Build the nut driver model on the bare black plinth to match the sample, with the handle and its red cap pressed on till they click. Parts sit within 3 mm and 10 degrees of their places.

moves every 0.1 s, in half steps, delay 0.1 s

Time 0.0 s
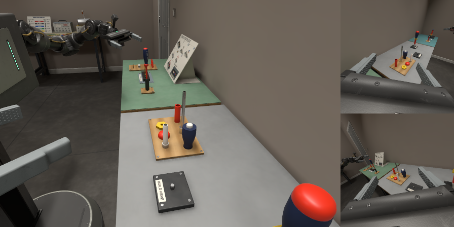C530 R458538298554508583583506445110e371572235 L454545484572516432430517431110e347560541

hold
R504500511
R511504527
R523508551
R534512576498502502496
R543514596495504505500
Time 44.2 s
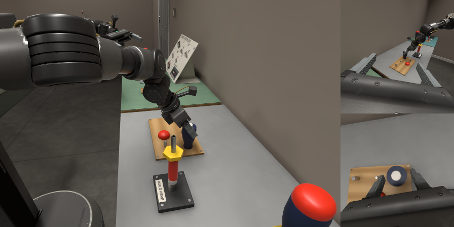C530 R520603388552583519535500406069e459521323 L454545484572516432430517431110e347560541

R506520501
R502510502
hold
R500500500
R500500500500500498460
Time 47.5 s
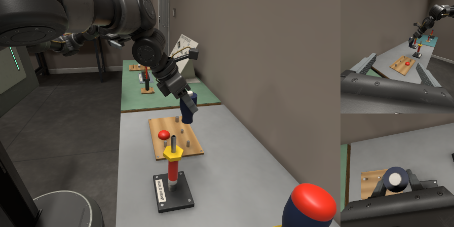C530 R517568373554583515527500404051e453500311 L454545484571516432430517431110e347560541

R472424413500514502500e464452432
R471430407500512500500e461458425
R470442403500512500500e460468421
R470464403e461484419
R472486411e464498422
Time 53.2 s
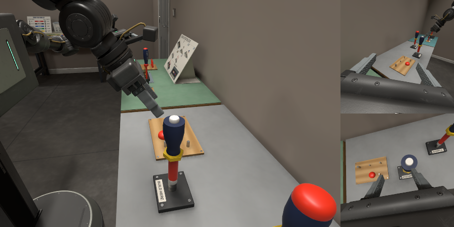C530 R493556349554583514525500403074e438486283 L454545484572516432430517431110e347560541

R496546605500476500500
R495552601502478500500
R496562597502482502500
R497570589500486500500
R499580579500492500500e532544575
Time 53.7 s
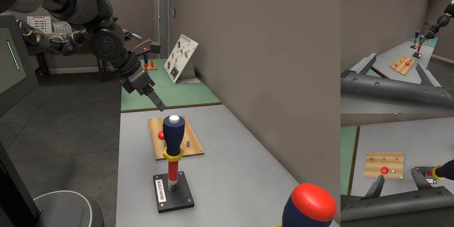C530 R492568376549584524543500410074e449493302 L454545484572516432430517431110e347560541

R499586571
R500592563500498500500
R500594561
R502590555
R501582549
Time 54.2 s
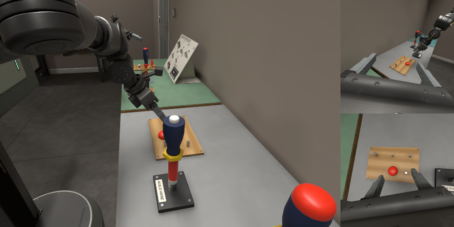C530 R492590394548584525547500412074e456506321 L454545484572516432430517431110e347560541

R504566533
R507550518
R507532505
R506520501e501510504
R504510501
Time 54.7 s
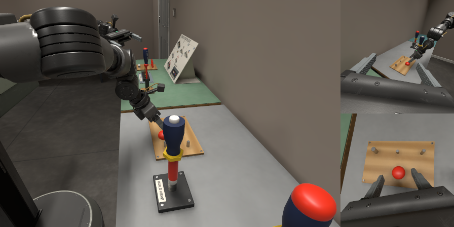C530 R493606402548584525547500412074e459519330 L454545484572516432430517431110e347560541

hold
hold
hold
hold
R504516501502500500497
R509532506500500500493
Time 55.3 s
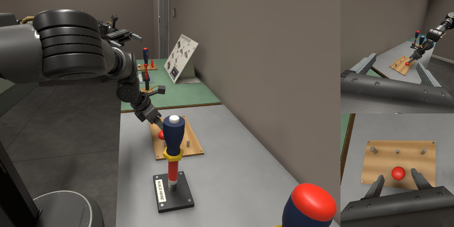C530 R494607402548584525547500412074e459519330 L454545484572516432430517431110e347560541

R513546507500500500500
R513544509500500498494
R509536504
R506524503
R504512501
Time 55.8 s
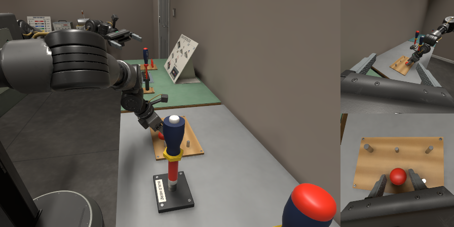C530 R496617404548584526547500412061e459527332 L454545484572516432430517431110e347560541

hold
R500500500
R498500500500500500460
R500500500500500500460
R500500500500500500460
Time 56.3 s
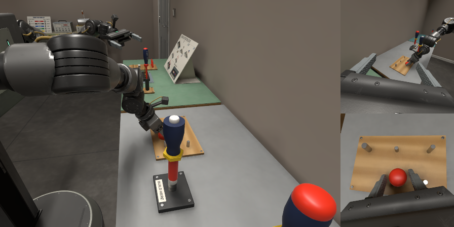C530 R497618404549584526547500412052e459528333 L454545484572516432430517431110e347560541

R500500500500500500460
R500500500500500500490
R500500500500500500490
R500500500500500500490
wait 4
R498484500
R498466500
R500436498
R500414498e494436491
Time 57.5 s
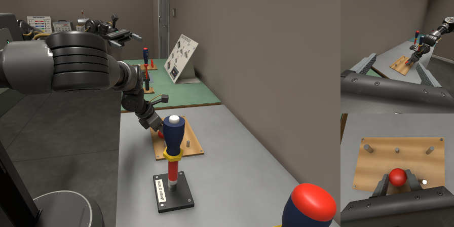C530 R497615404549584526547500412047e459526332 L454545484572516432430517431110e347560541

R503394494e490422488
R503392486500502502500e487422483
R504394468500506502500e484424466
R508400449500510500500e482428454
R509404432500512500500
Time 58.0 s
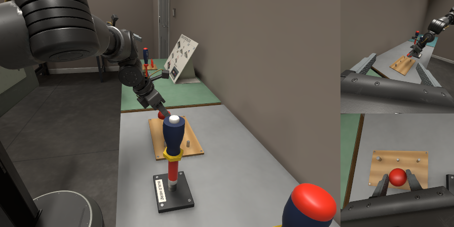C530 R497591401549584525546500411047e456508328 L454545484572516432430517431110e347560541

R510414425500514500500
R512418417500516500500
R513424413500516500500
R511426409500516500500
R511430409500518502500
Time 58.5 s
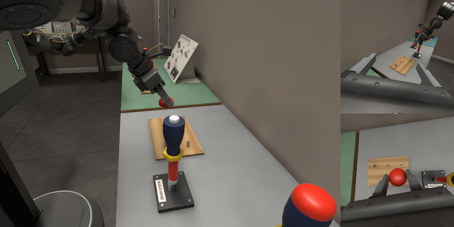C530 R500569382552583519534500406047e451494311 L454545484571516432430517431110e347560541

R514430407500518502500e465458438
R514434407498516500500
R513440403498514500500
R511452398500512500500
R513472403500508500500
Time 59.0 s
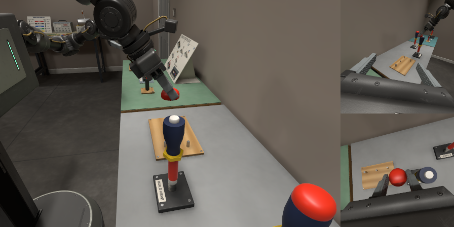C530 R503552358554584512521500402047e443485295 L454545484571516432430517431110e347560541

R513490411
R508506436
R506514460
R501518484
R501518496
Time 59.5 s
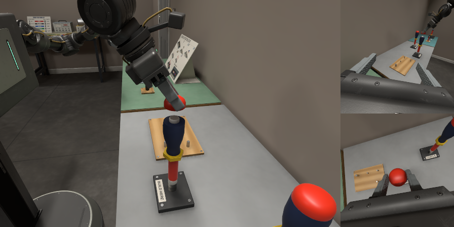C530 R505549339554584510518500402047e437487280 L454545484571516432430517431110e347560541

hold
R500504500
hold
hold
R498508500e500498500
R498518500e500502498
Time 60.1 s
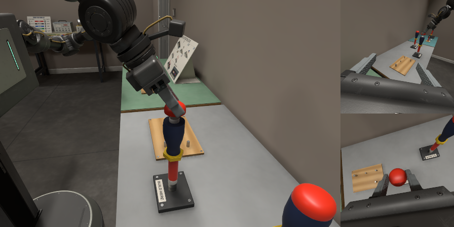C530 R505552339554584510518500402047e438489280 L454545484572516432430517431110e347560541

R500522500
R500520500
R500516500
R498514500
R498516500
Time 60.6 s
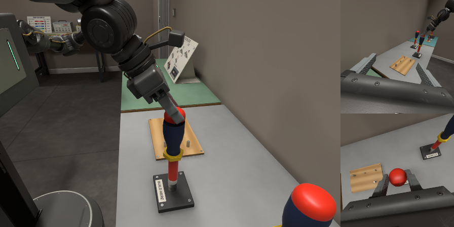C530 R505556339554584510517500402047e439490279 L454545484572516432430517431110e347560541

R500516500
R500516500
R500520500
R502520498
R502518498
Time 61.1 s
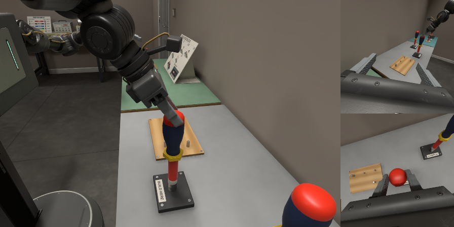C530 R505558339555583510517500402047e439492279 L454545484572516432430518431110e347560541

R502512498
R502504498
R502496498
R500490498
R498488500
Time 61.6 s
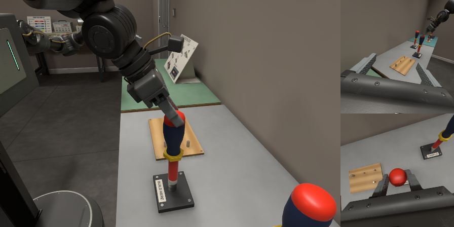C530 R505558339554584510517500402047e439492279 L454545484572516432430517431110e347560541

hold
hold
hold
R500496500
R500498500
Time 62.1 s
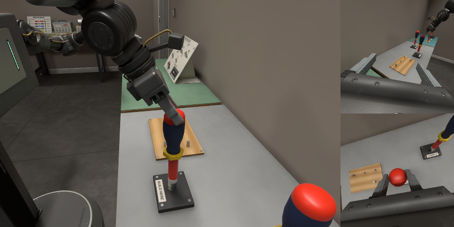C530 R505557339554584510517500402047e439491279 L454545484572516432430517431110e347560541

R498502500
R498504500
R498504500
R500502500500500500514
hold
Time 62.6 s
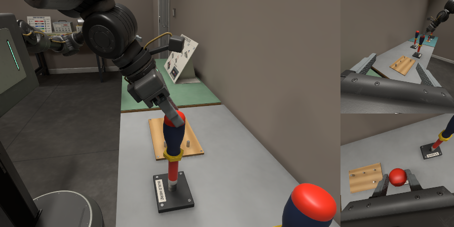C530 R505558339554584510517500402047e439492279 L454545484572516432430517431110e347560541

R498500500
hold
R496496499500500500508
R490486498
R484476497500500500507
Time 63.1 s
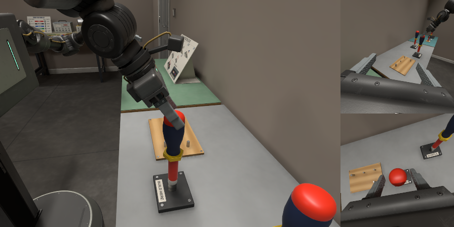C530 R505558339554584510517500402069e439491279 L454545484572516432430517431110e347560541

R480474496
R474470495500500500506
R465460493
R457452492500500500506e464460487
R453452491e455448489
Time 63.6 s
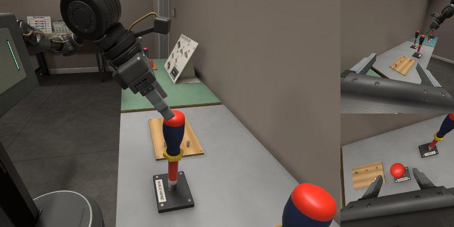C530 R498549337554583510518500402088e435487277 L454545484571516432430517431110e347560541

R461460492e463458493
R473472495e477476494
R486486497
hold
R500500500500500500503
